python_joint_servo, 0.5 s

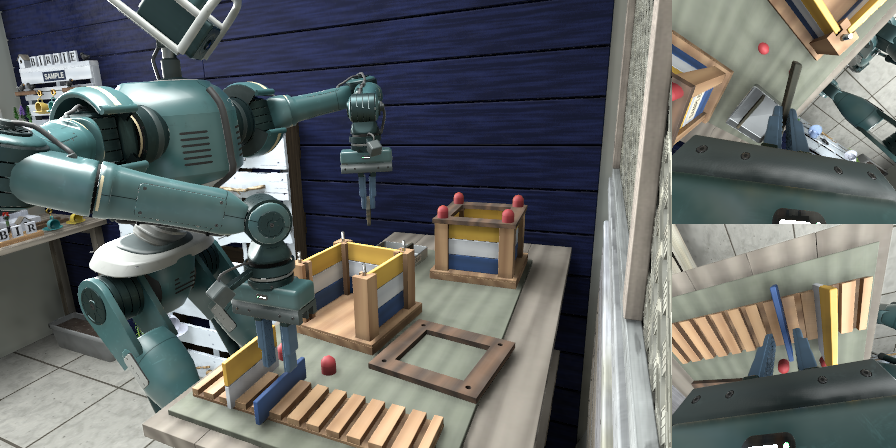R joints 93 56 -112 106 -95 71 -40, 435 -269 81, 1 0 -100, -100 -1 -1, 26. L joints 105 55 -103 125 96 -84 3, 367 203 198, 0 1 -100, -91 -41 -1, 7. Torso joints 293. Base. Camera 820 -773 451, -47 84 -27, 88 47 -6
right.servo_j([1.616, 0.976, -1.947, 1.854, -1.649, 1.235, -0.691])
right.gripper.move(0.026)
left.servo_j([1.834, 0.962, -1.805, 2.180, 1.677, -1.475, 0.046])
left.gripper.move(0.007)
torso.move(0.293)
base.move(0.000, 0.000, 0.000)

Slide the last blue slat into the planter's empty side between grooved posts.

left.servo_j([1.691, 1.298, -1.972, 2.176, 1.427, -1.324, -0.682])
left.gripper.move(0.000)
